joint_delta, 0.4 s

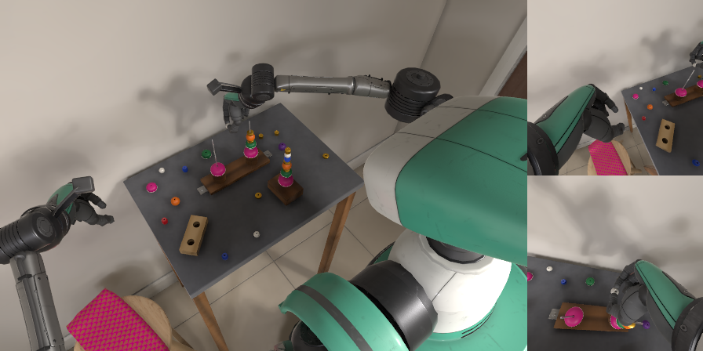R joints 98 17 -83 74 -119 74 -97, 651 27 129, -4 32 -95, 95 -28 -13, 3, tips 18 33 107, 18 58 108, 7 44 67, -10 41 60, -21 40 55. L joints 63 87 -37 98 105 -64 17, 528 390 221, 1 -42 -91, -100 0 -1, 13, tips 15 -27 124, 15 -66 125, 6 -44 74, -10 -40 66, -22 -39 59. Torso joints 190. Base. Camera 39 348 841, 48 -34 -81, -59 -81 -1

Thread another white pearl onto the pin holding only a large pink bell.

R538454532501560517414497t500502499i500497498m500500500r500500500l500499500 L500499500500499499500500t500500500i499500500m500500500l500500500 B500500500
